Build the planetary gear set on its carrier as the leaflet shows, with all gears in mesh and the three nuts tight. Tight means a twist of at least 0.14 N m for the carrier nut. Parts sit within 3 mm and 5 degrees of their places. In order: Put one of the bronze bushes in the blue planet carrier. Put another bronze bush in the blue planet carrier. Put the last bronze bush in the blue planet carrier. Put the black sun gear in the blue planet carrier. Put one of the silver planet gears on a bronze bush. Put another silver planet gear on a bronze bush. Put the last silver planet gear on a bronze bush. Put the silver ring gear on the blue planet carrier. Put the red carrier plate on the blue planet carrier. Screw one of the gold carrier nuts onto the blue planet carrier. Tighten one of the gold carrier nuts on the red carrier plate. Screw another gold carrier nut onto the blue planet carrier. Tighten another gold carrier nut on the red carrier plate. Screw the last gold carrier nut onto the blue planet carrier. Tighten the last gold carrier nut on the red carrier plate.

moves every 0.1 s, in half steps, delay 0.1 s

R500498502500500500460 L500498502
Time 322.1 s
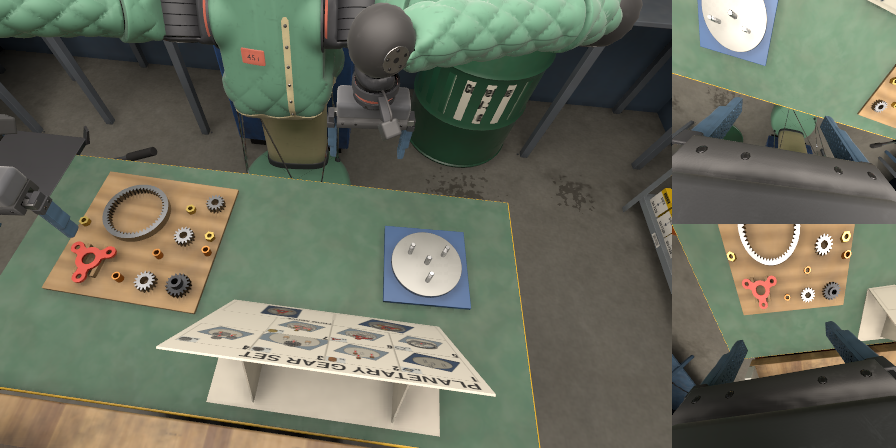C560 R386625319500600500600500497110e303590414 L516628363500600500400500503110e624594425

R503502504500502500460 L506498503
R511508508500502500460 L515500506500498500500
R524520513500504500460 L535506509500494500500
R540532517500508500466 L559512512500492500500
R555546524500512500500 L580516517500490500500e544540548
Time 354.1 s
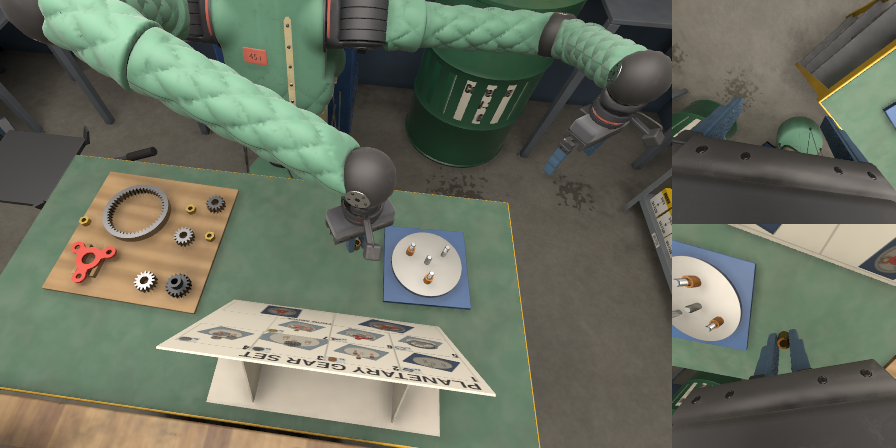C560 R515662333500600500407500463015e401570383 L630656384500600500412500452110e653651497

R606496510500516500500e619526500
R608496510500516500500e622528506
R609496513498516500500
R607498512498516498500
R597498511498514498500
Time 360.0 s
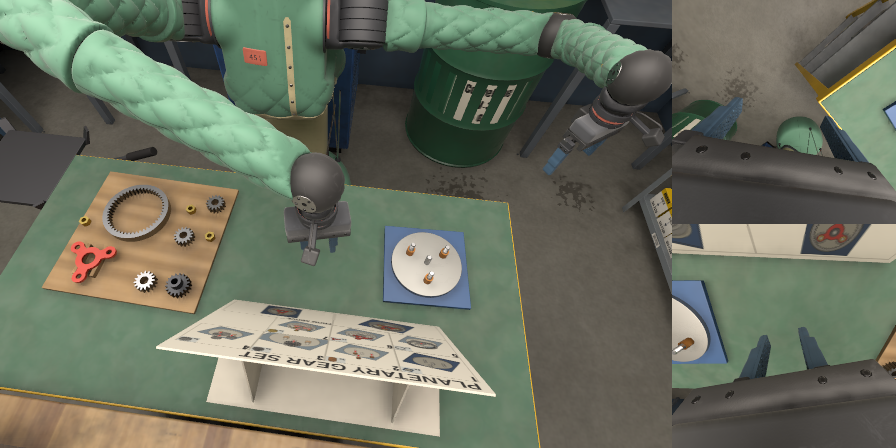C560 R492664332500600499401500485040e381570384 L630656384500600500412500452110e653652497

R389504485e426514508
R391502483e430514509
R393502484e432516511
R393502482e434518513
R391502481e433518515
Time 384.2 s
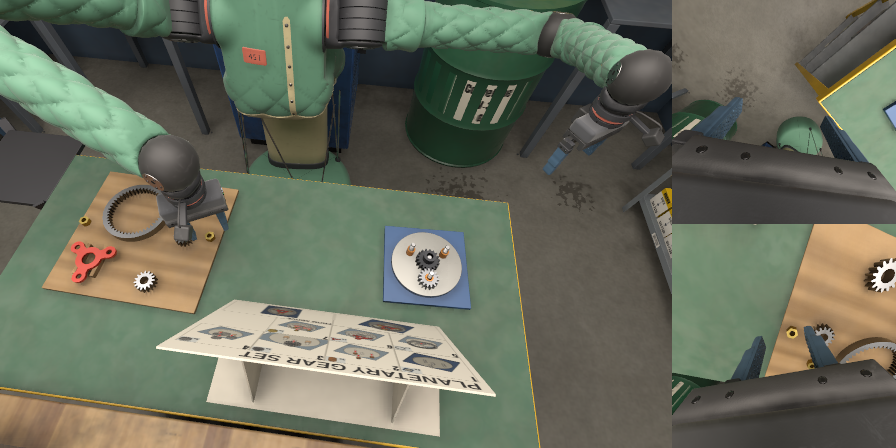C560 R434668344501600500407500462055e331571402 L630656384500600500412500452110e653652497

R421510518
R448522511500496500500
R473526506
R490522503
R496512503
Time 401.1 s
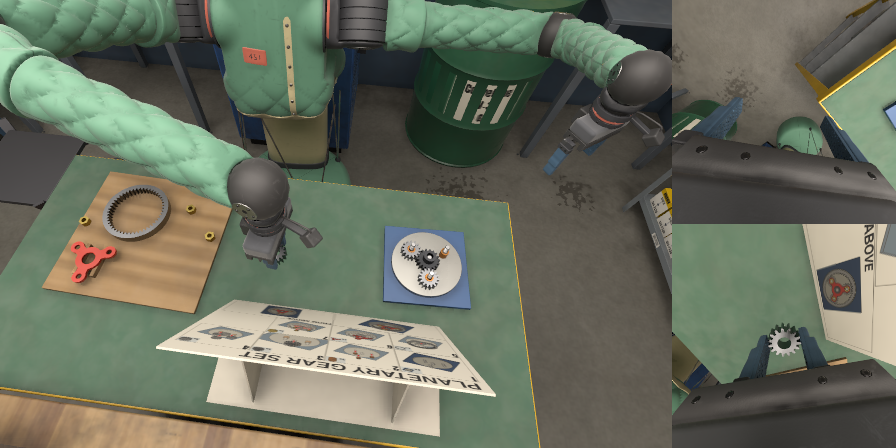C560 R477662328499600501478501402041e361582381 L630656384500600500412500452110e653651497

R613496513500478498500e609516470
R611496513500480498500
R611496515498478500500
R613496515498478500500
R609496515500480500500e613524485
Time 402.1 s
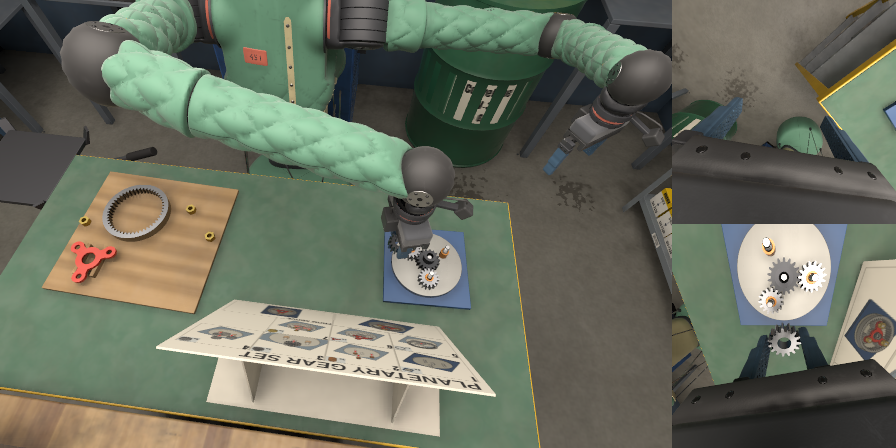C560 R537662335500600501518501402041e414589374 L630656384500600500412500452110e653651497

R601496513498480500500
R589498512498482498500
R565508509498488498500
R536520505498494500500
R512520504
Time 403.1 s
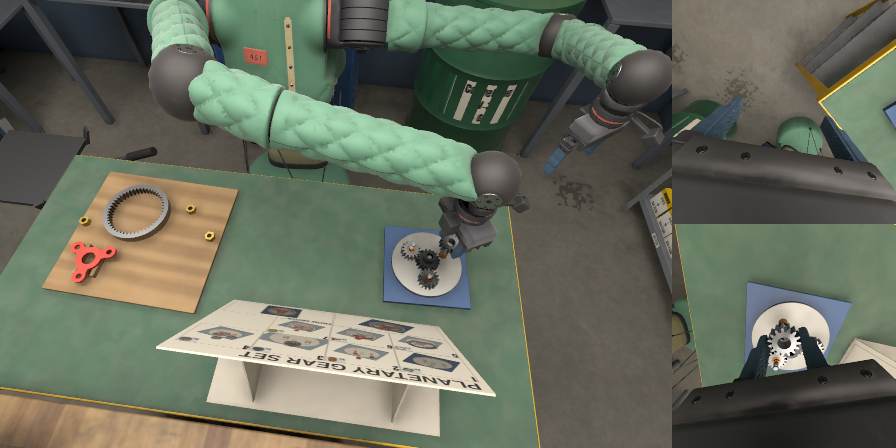C560 R561667337500600500533500406041e440599376 L630656384500600500412500452110e653651497

hold
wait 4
R497506504500500502500
R497516504e524516503
R497526504
R497530504
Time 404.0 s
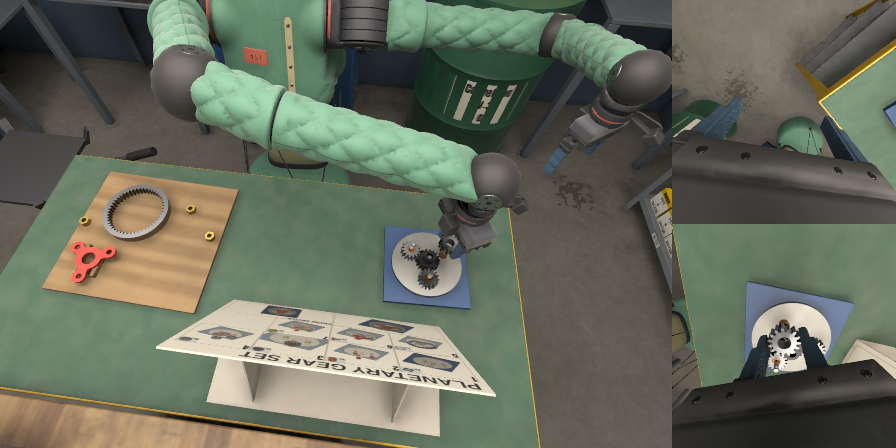C560 R561669337499600500533501406041e441599377 L630656384500600500412500452110e653651497

R498528502
R498518502
R498514502
R498518502
R498516502
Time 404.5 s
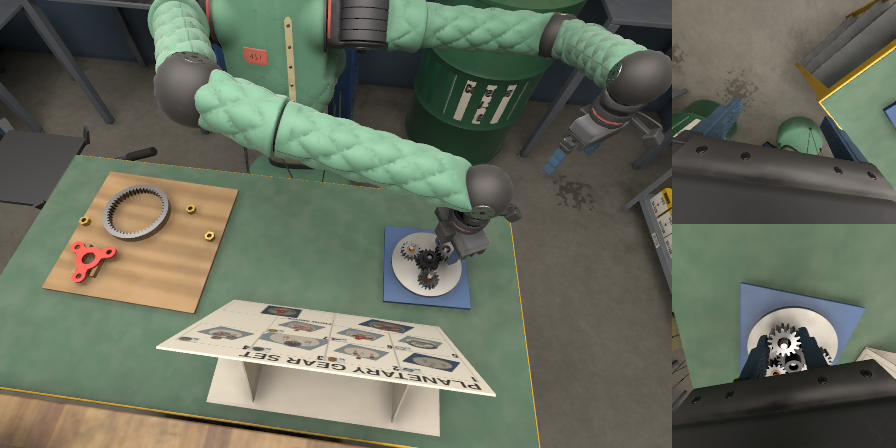C560 R561676337499600500533501406041e441602376 L630656384500600500412500452110e653651497

R498510502
hold
R497498504
hold
hold
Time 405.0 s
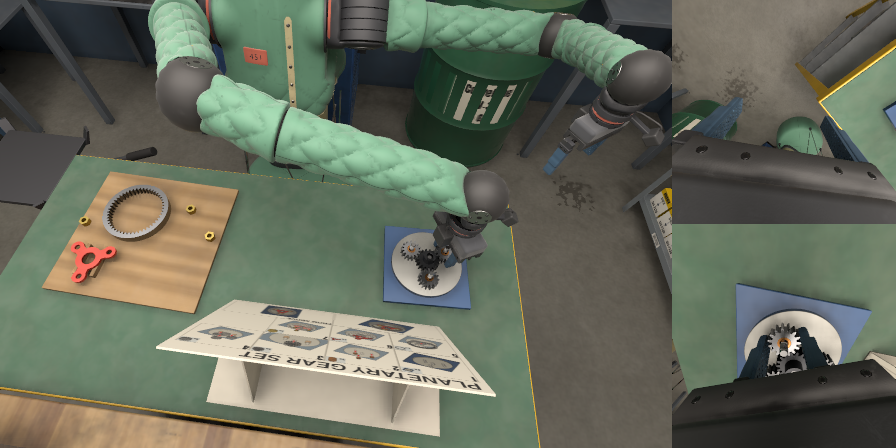C560 R561679337499600500533500406041e441604375 L630656384500600500412500452110e653651497

R498498502500500500510
hold
hold
hold
R498494502
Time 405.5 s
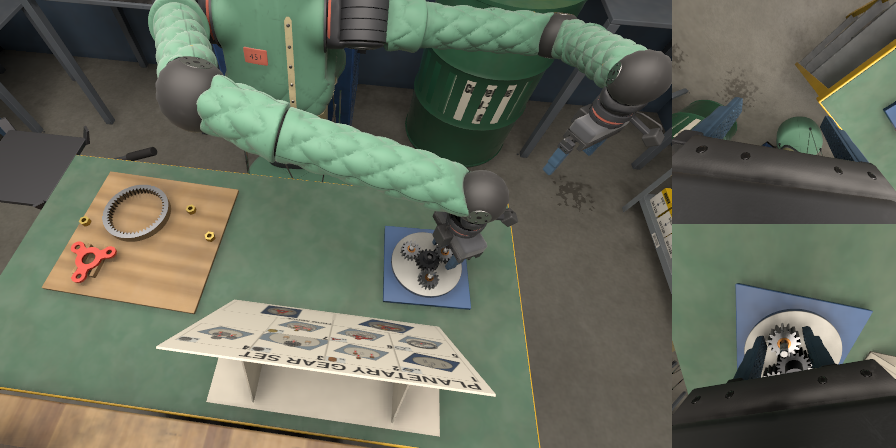C560 R561679337499600500533500406051e441604375 L630656384500600500412500452110e653651497

R498484502
R498470502
R497446504
R496428503
R481428506
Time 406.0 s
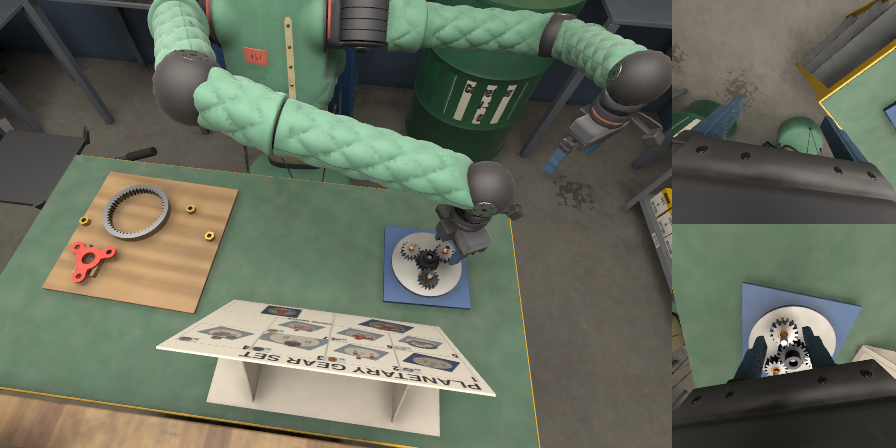C560 R561671338499600500533500406051e441601376 L630656384500600500412500452110e653651497

R463440507500500500525
R436466512500498500500
R411488514e425482488
R393498518e409482486
R386500521500498500500e403488487
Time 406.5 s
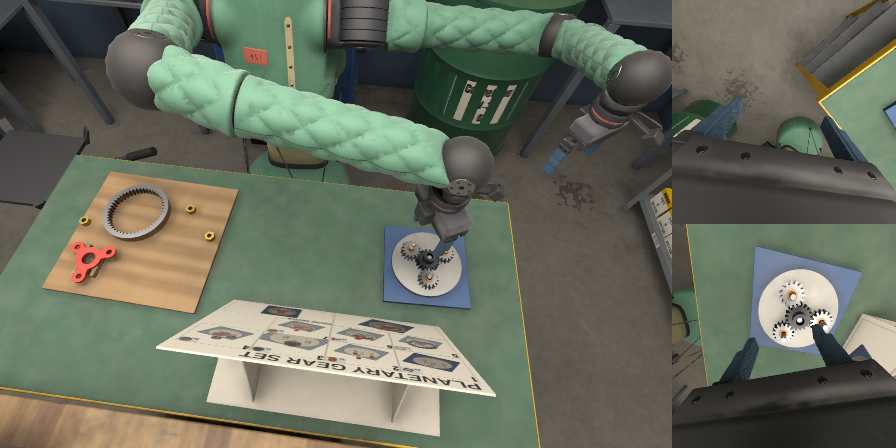C560 R546662340499600500534500406076e427592375 L630656384500600500412500452110e653651497

R388502521e405494489
R388502519e404496493
R386502519502498500500e404496497
R386504521
R384504521
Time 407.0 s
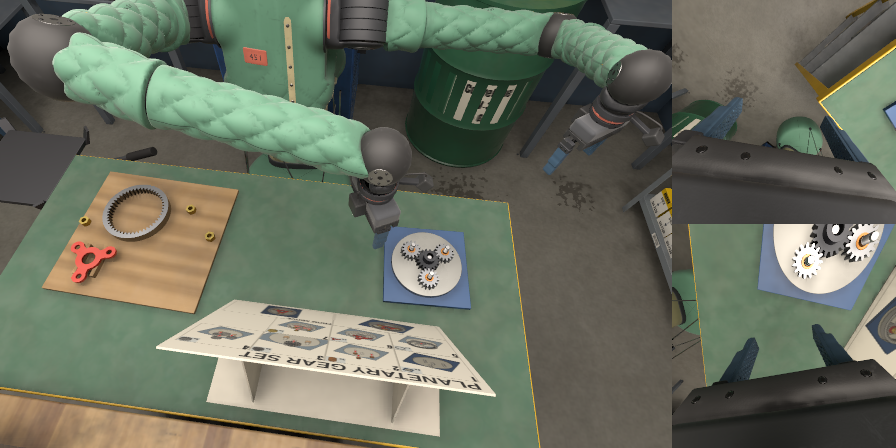C560 R516663344500600499536500407076e397587374 L630656384500600500412500452110e653651497

R384504521
R386504519502498500500e406504512
R384504521e405502518
R388502521500498500500e409504520
R384502521500498502500e402508525
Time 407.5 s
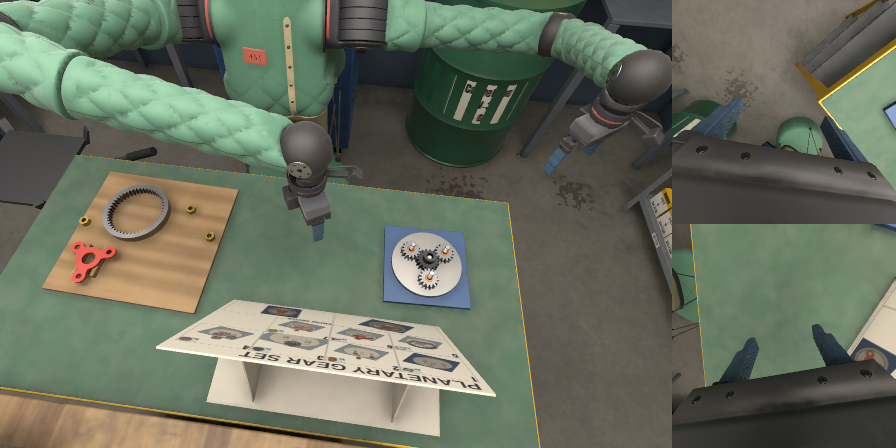C560 R487665349500600500537500407076e368586378 L630656384500600500412500452110e653651497

R384502519e405512528
R386504519e407514532
R386504519502498500500e406514536
R386502519e406516540
R386502519500498500500e407520544
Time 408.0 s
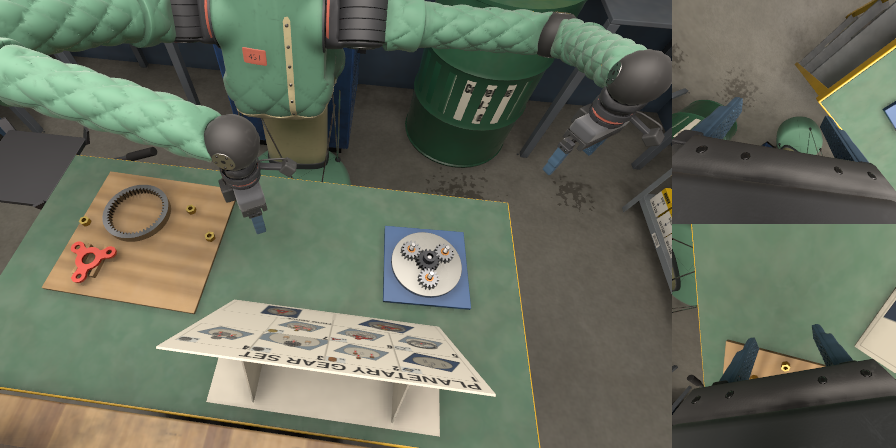C560 R457666354500600500538500408076e340587387 L630656384500600500412500452110e653652497

R386504521e411522549
R386502521e410524555
R388502519500498500500e414526557
R386504519e417528562
R384504521e416530568
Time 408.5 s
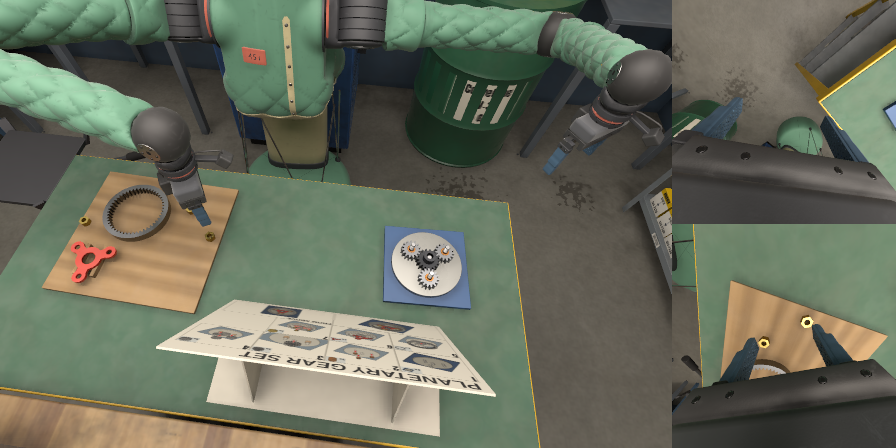C560 R427668358500600500540499408076e313592403 L630656384500600500412500452110e653652497

R384502521500498502500e420534570
R388502519e426532571
R395504518e434534568
R407506516502498500500e443534561
R430516513e460530543
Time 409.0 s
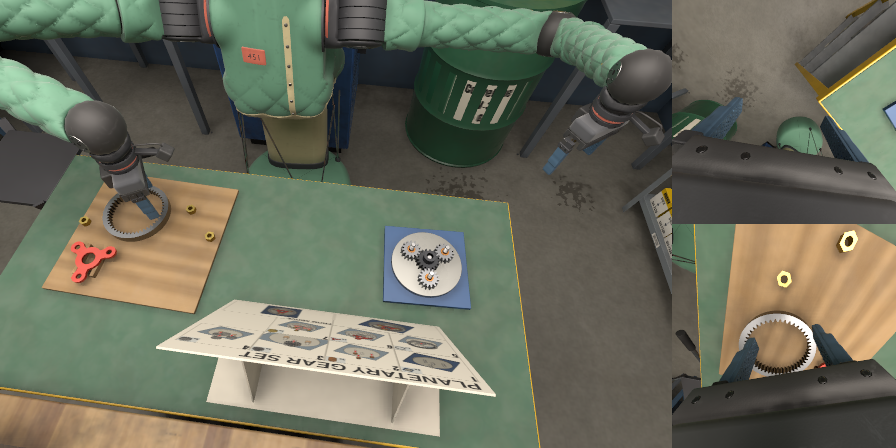C560 R399669363500600499541500409076e291601423 L630656384500600500412500452110e653652497

R458524509
R481524504
R494518501
hold
hold
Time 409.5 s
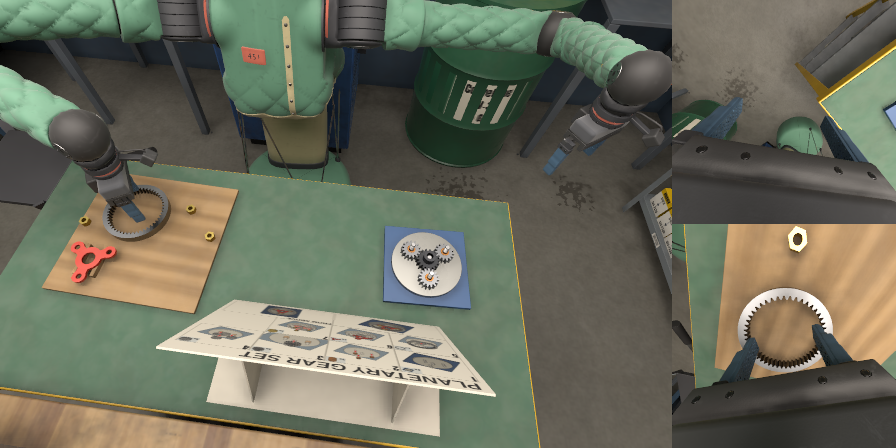C560 R391675364500600500542501409076e284606430 L630656384500600500412500452110e653651497

R497498504
hold
hold
hold
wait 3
R500506502
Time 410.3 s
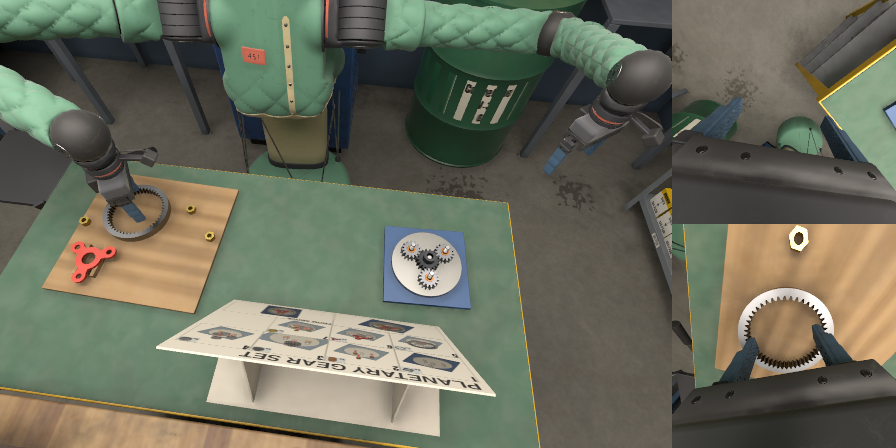C560 R391675364500600500542500409076e284607430 L630656384500600500412500452110e653651497

R500516502
R498528502
R498532502
R498526502
R498514502
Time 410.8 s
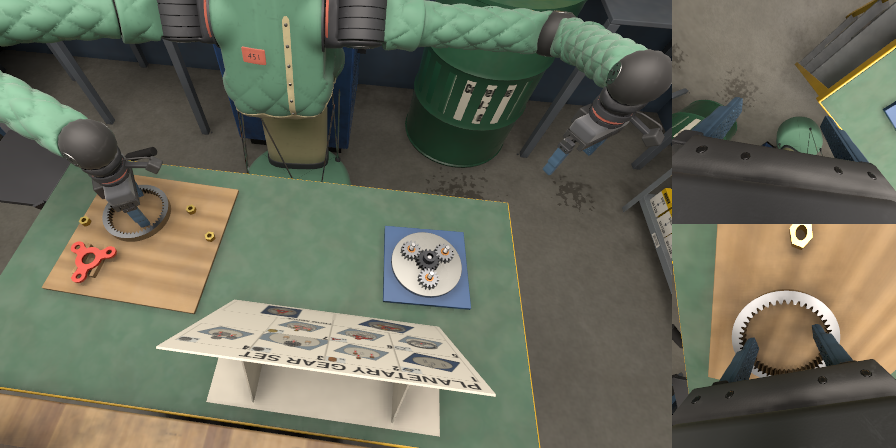C560 R391681364500600500542501409076e284609429 L630656384500600500412500452110e653651497

R498506502
R500502502498500500534
hold
R498500502
hold
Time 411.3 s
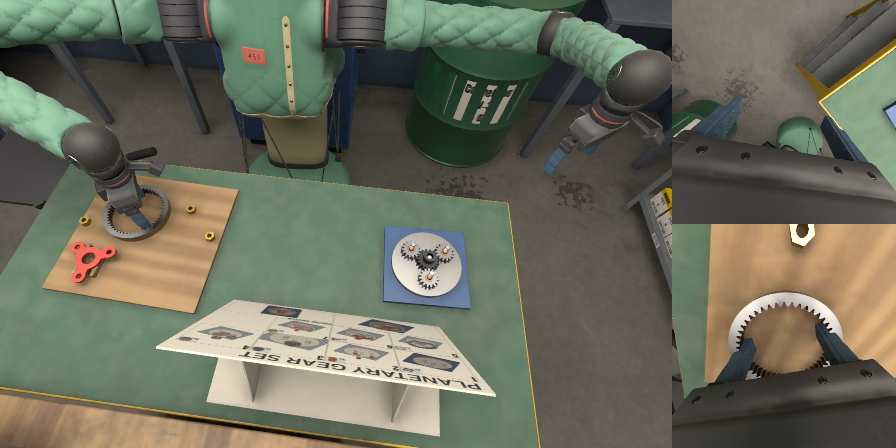C560 R391682364500600500542500409093e284610429 L630656384500600500412500452110e653651497

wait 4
R498498502
R498492502
R498482502e506486497
R498464502
R500444502
R500428502500500500500
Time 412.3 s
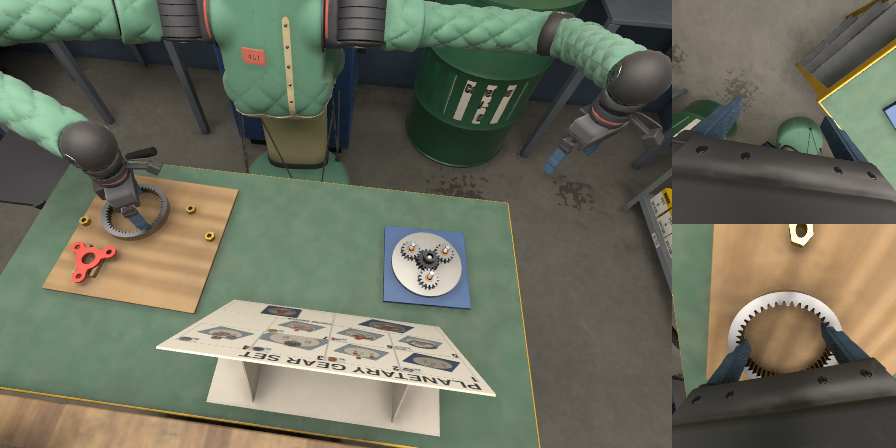C560 R391680364500600500542500409099e284608430 L630656384500600500412500452110e653652497

R502424502
R510428499e515466494
R523444497
R541464493
R560480490
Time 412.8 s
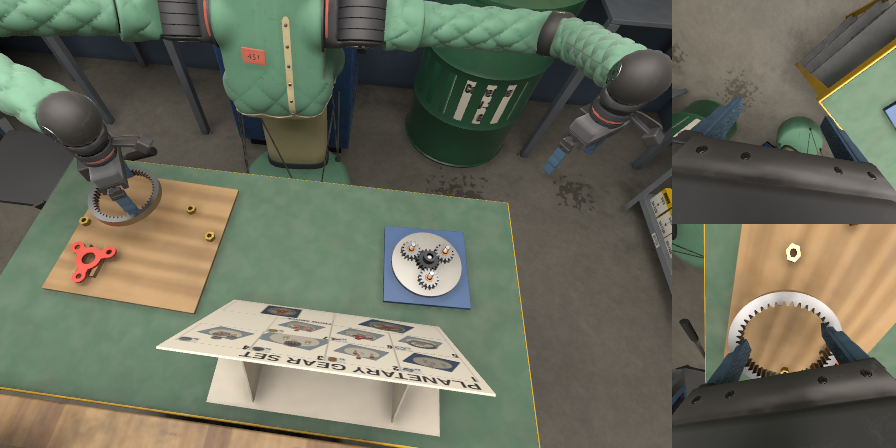C560 R394664363500600500542500409099e286601430 L630656384500600500412500452110e653652497

R577490486e559468433
R591494484e573466423
R599492485e579468420
R605494484e586472419
R605492482e591474421
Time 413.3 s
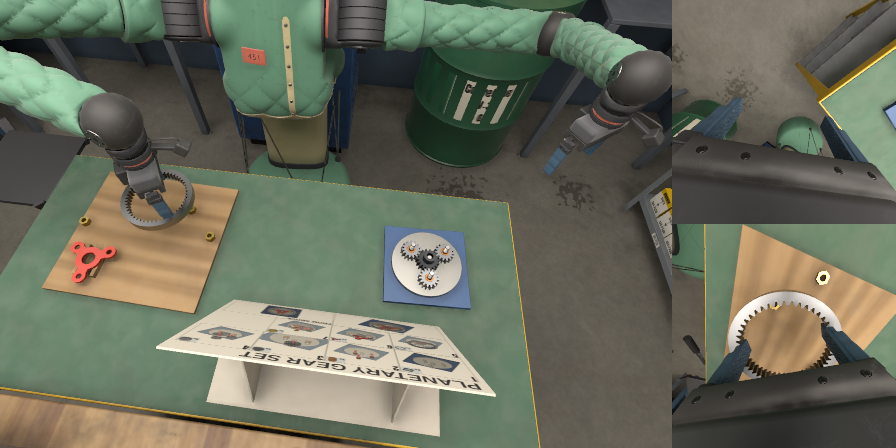C560 R415662359500600500542500409099e302594414 L630656384500600500412500452110e653652497

R603494482e595478426
R605494482e598480428
R605494482e600484433
R607492482e603486435
R603492483e603490441
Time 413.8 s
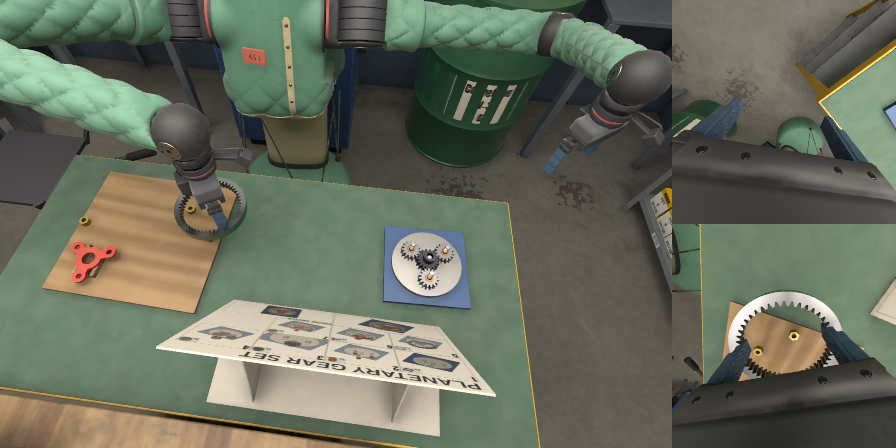C560 R444662354500600500542501409099e326587396 L630656384500600500412500452110e653652497

R603492482e604494443
R603494482e608498448
R603494482e609498454
R607492482498498500500e613500457
R603492482e610504460
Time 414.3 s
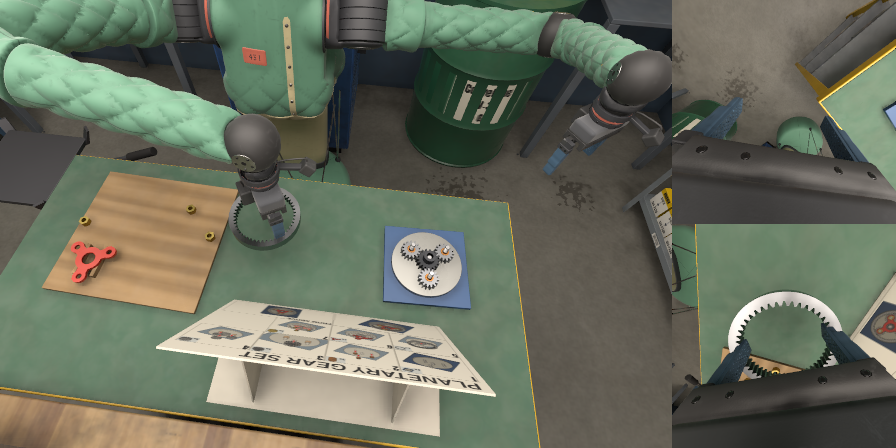C560 R472662349500600501542501409099e352585383 L630656384500600500412500452110e653652497

R603492482e612508464
R603494482e613512469
R605492482e617514473
R603492482e614516477
R603492482e616518481
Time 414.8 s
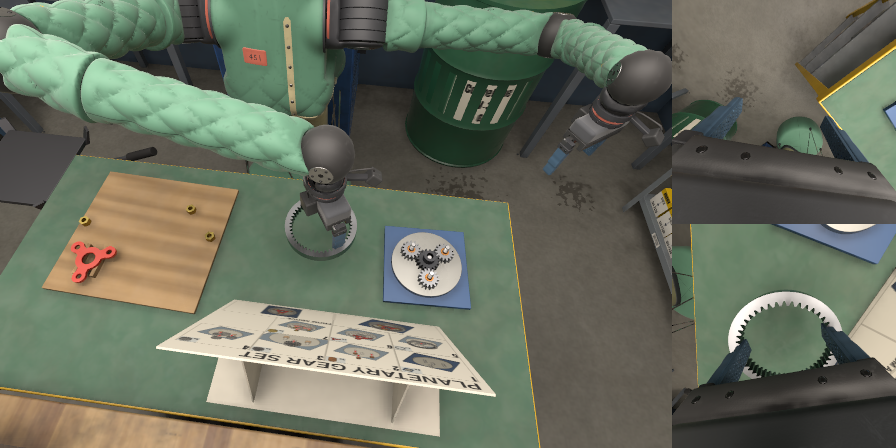C560 R501662344500600500542500409099e379585376 L630656384500600500412500452110e653652497

R606492480e621520486
R604494480e620524490
R603494482e622526494
R601492481e621530498
R595490482e617532503
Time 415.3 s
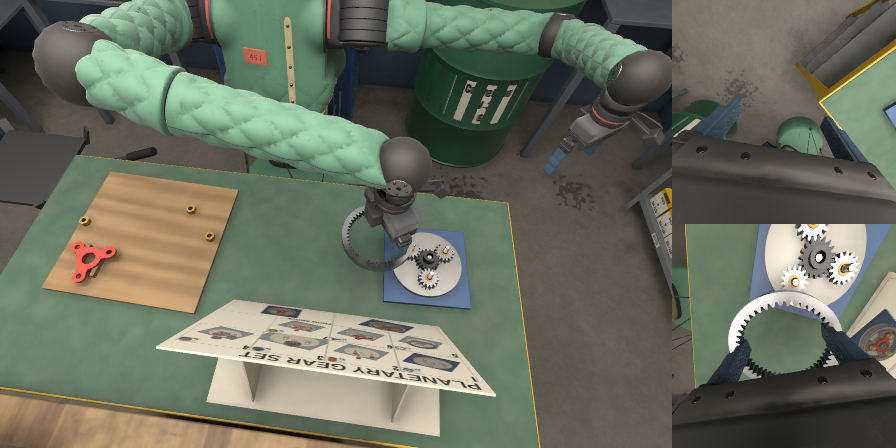C560 R529662339500600500542501409099e408589373 L630656384500600500412500452110e653651497

R589492484e614532507
R572494487e598530509
R556496489e582530509
R535506493e560530506
R519514494
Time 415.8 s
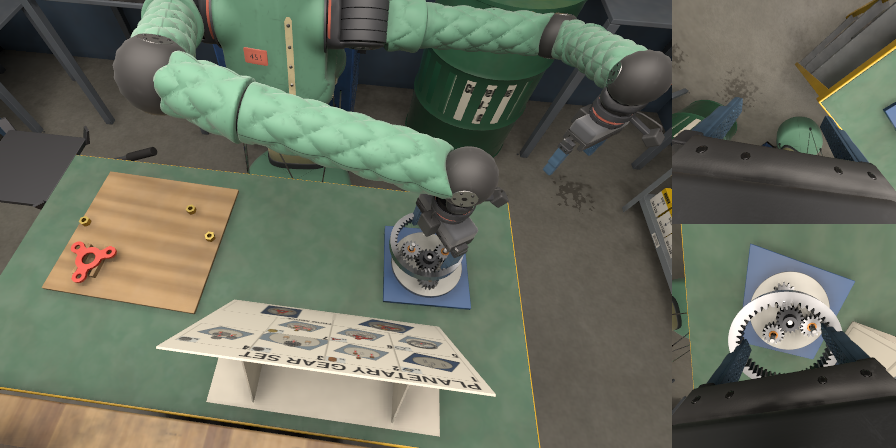C560 R551663335500600500542500409099e431594375 L630656384500600500412500452110e653651497

R506514499
R498508500
hold
hold
R498492502
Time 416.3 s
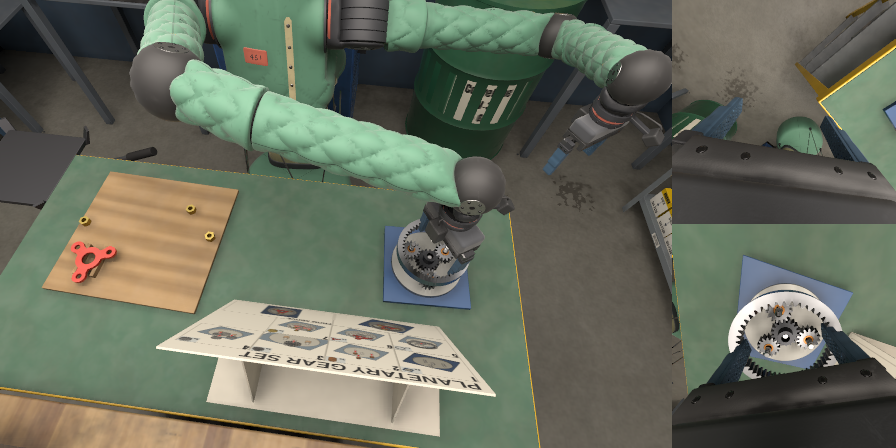C560 R554667334500600500542500409099e434597375 L630656384500600500412500452110e653651497

R498492502500498500500
hold
R498492502500500500500
hold
hold
hold
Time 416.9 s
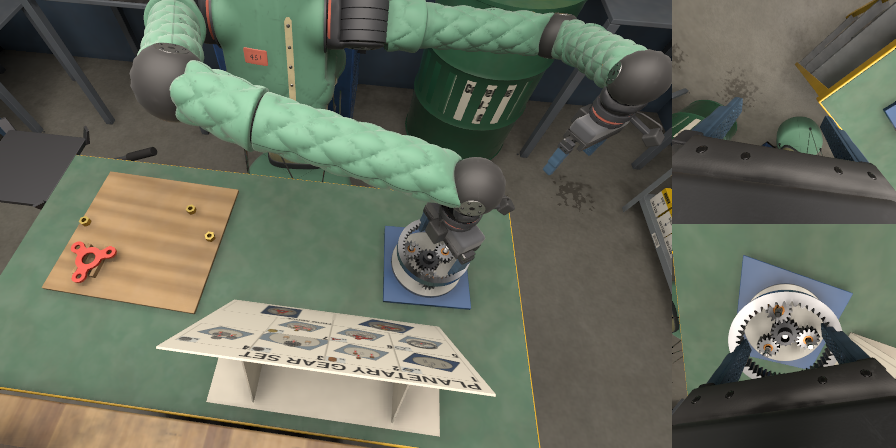C560 R554667334500600500543500410099e434598375 L630656384500600500412500452110e653651497

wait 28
R496502503
R496512503498500502500
R498524502
R500528502
R497524504
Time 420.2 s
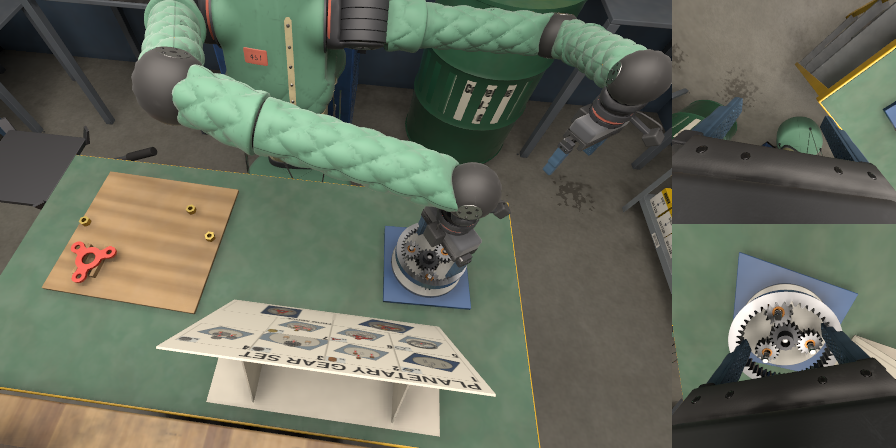C560 R554672334499600499543500410099e434599374 L630656384500600500412500452110e653651497

R497514504
R497512504
R498514502
R498512502
R498506502
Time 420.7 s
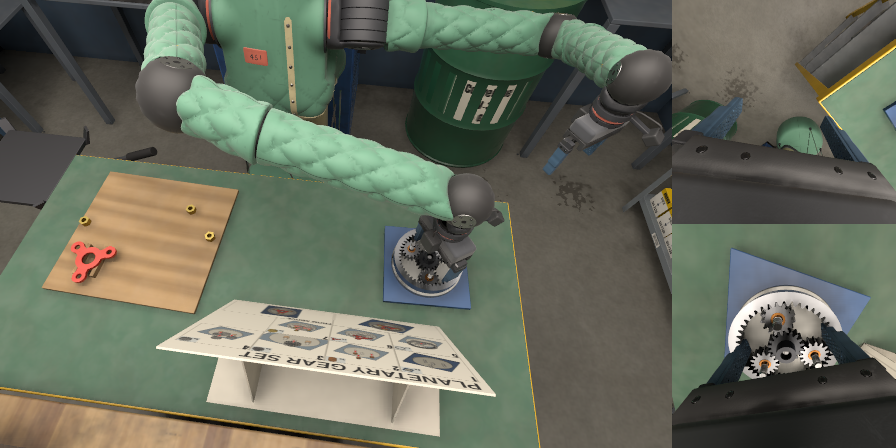C560 R554678334499600499543500410099e434602373 L630656384500600500412500452110e653651497

hold
hold
hold
hold
R498494502
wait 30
R497494504500500500488
hold
hold
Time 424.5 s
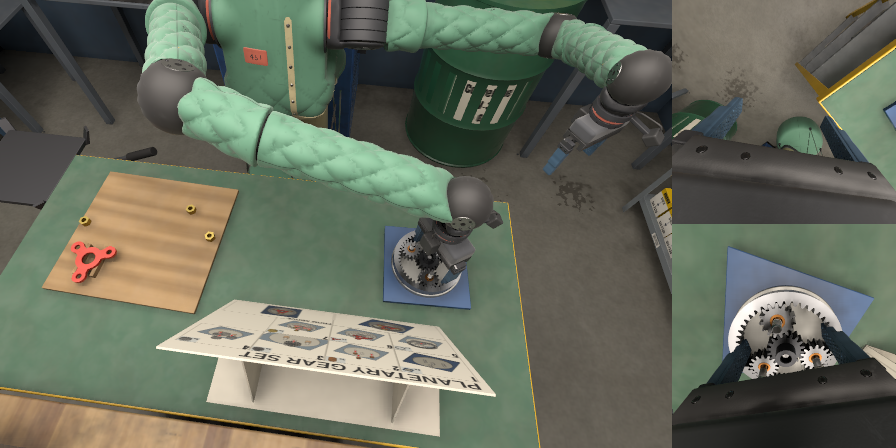C560 R554679334499600499543500410099e434603373 L630656384500600500412500452110e653651497

R498494502
hold
R498492502
R498480502
R498456502
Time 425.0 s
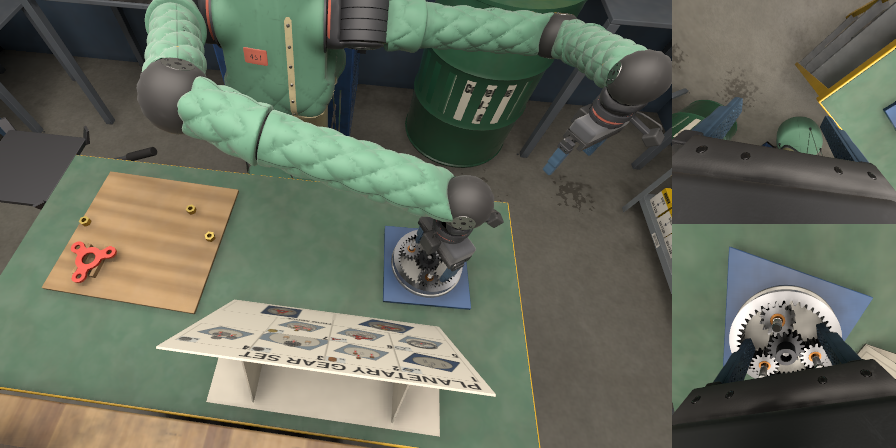C560 R554678334499600500543500410087e434603373 L630656384500600500412500452110e653651497

R498432502
R490424503500502500500e511476511
R475430503500502500506e497472510
R449452501500504500500
R423476500500508500500
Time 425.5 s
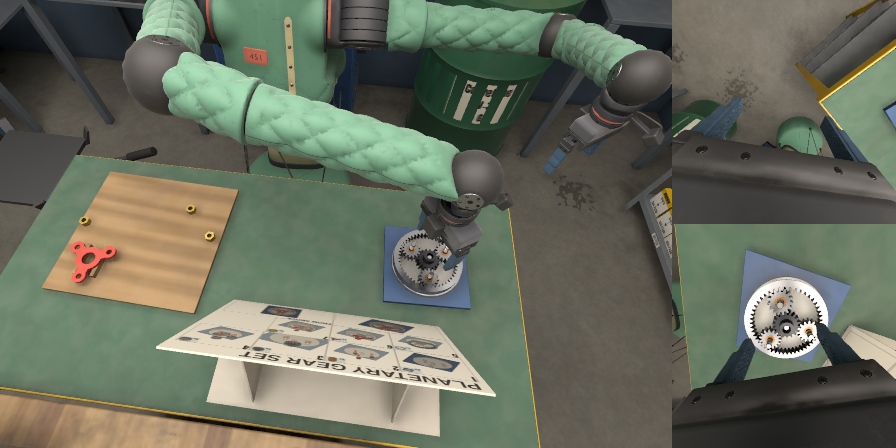C560 R551662334499600499542500409087e432595375 L630656384500600500412500452110e653651497

R401492499500510500500
R391500500500510500500
R389502499500510500500
R389502499500510500500e412494496
R387502499502510500500e413492501
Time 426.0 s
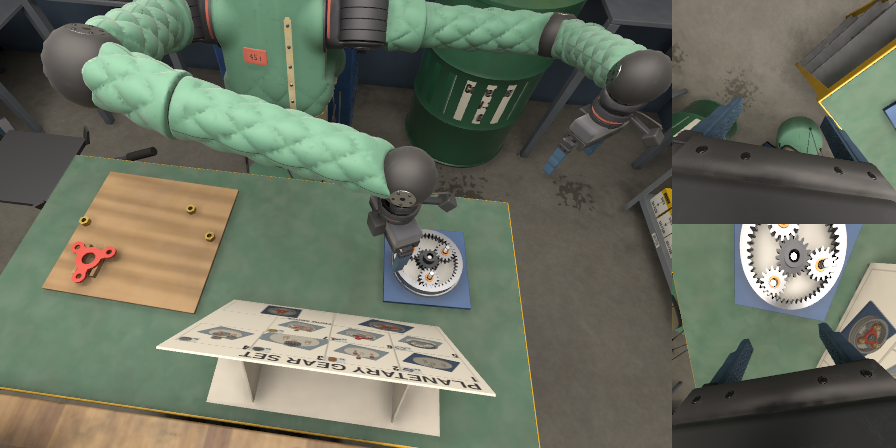C560 R525662333500600499534499406093e407589373 L630656384500600500412500452110e653651497

R385502501502510500500
R387502501500510500500
R383502499500512500500
R385502499502510500500
R389502499502510500500e417502515
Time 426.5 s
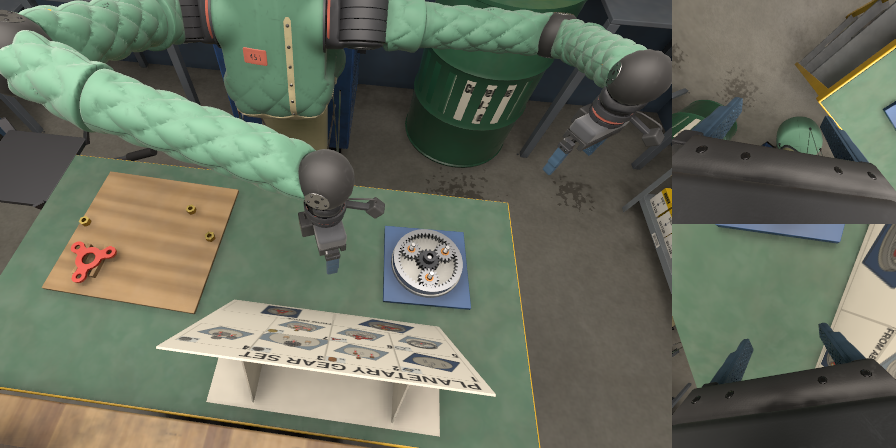C560 R495663332500600499524499403093e379586375 L630656384500600500412500452110e653651497

R387502501500510500500
R387500501500510502500
R385502499500510502500
R387502499500510500500e420510526
R385502499500512500500e419508532
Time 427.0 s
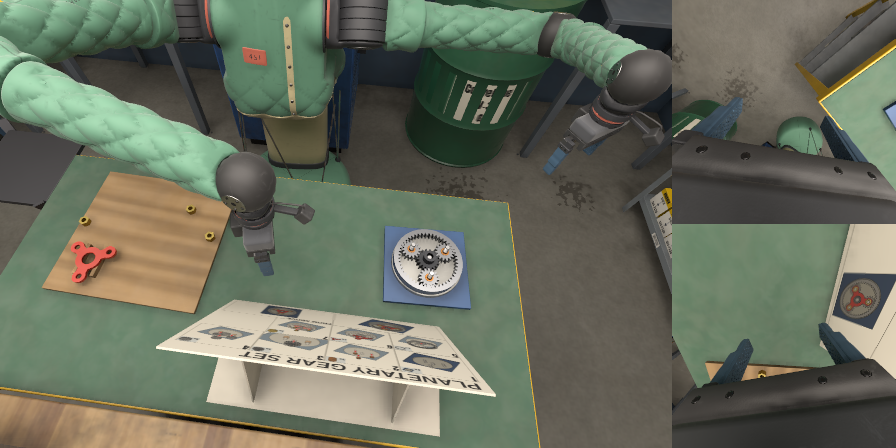C560 R465665332499600499516499401093e353586382 L630656384500600500412500452110e653652497

R387502499500512500500e423510532
R387502499502510500500e423514534
R387502499502510500500e425516536
R389502501500510500500e428518537
R385502501500510500500e428518541
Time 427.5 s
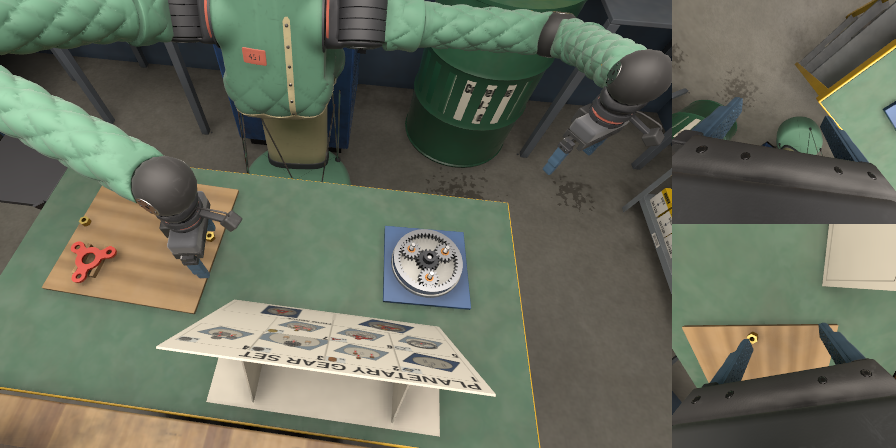C560 R436666331500600500506500400093e330588392 L630656384500600500412500452110e653652497

R385502501500510500500e432522541
R385502499500512502500e436522544
R387502499500510502500e440522544
R389502499500510500500e442522545
R387502499500510500500e443522547
